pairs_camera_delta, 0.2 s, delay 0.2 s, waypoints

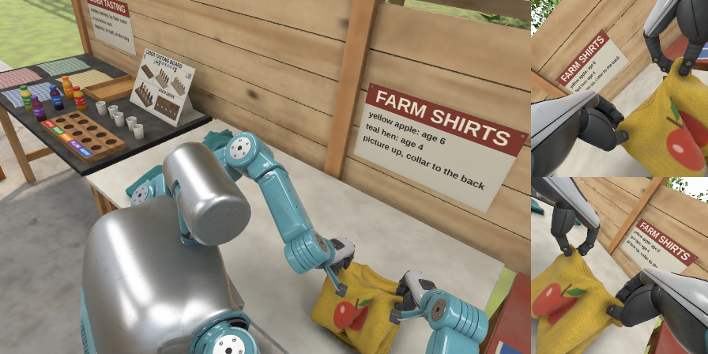R 305 282 812, -11 64 76, 24 -72 65, 3, tips 21 39 123, 19 58 125, 4 56 125. L 178 227 877, 9 70 71, -67 57 -48, 4, tips 13 -40 123, 21 -57 125, 5 -60 125. Base. Camera 906, 4 -80 -60

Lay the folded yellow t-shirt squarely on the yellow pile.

R: position x=+11 y=+2 z=+20 rotation rx=+1.8 ry=+0.8 rz=+0.0 grip=-3 thumb thumb_x=-3 thumb_y=+19 thumb_z=-8 index index_x=+1 index_y=-16 index_z=-6 middle middle_x=+0 middle_y=-5 middle_z=-2 | L: position x=+9 y=+1 z=+19 rotation rx=+1.4 ry=+1.6 rz=-0.7 grip=-4 thumb thumb_x=+5 thumb_y=-18 thumb_z=-7 index index_x=-1 index_y=+12 index_z=-5 middle middle_x=+0 middle_y=+8 middle_z=-4 | base forward=+0 left=+0 turn_left=+0.0
